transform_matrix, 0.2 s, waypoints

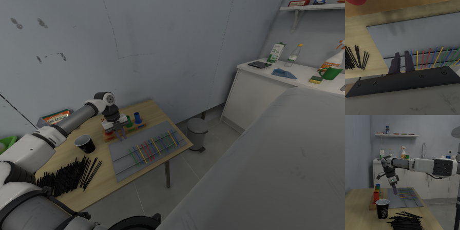R 713 -114 75, -25 1 -97, -6 -100 0, 13. Base. Camera 234 -56 569, 58 -50 -64, -66 -75 0
matrix: 0.966 -0.056 -0.251 0.713 -0.055 -0.998 0.012 -0.114 -0.251 0.002 -0.968 0.075; gripper: 0.013
base: 0.000 0.000 0.000

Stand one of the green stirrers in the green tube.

matrix: 0.920 -0.055 -0.387 0.704 -0.053 -0.998 0.017 -0.116 -0.388 0.005 -0.922 0.062
